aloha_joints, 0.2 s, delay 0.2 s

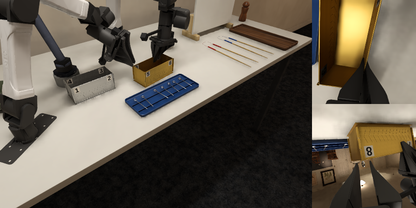R joints 80 23 100 37 151 66, 257 84 83, 89 2 -46, -3 100 0, 22. L joints 10 9 112 61 82 71, 321 186 55, -7 -14 -99, -88 48 -1, 1. Camera 567 -597 489, -22 73 -64, 96 29 0
[0.178, 0.156, 1.959, 1.071, 1.425, 1.240, 0.02, 1.400, 0.393, 1.740, 0.645, 2.632, 1.155, 0.30]

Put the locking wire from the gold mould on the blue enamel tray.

[0.177, 0.156, 1.958, 1.070, 1.425, 1.243, 0.00, 1.399, 0.397, 1.744, 0.635, 2.638, 1.150, 0.00]
